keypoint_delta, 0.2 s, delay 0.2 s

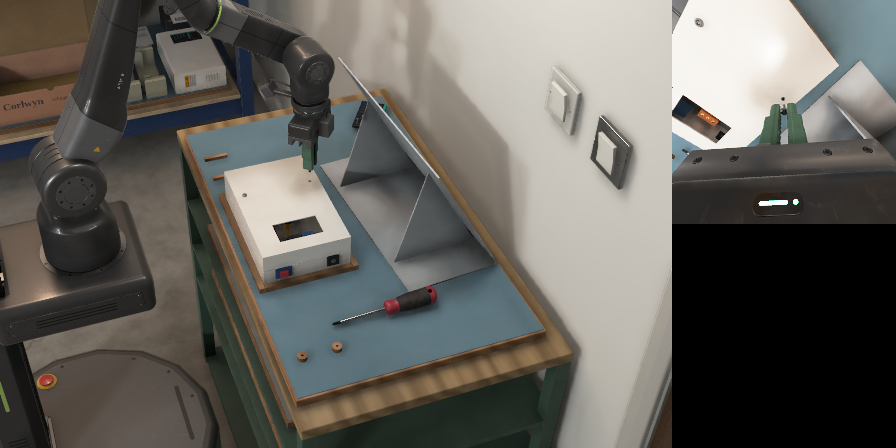R -41 1223 1568, 0 100 -1, 34 1 94, 8. Base. Camera 1370, 1 66 75, 100 -1 0

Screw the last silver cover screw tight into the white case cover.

R499504498503499505500499496 B500500500
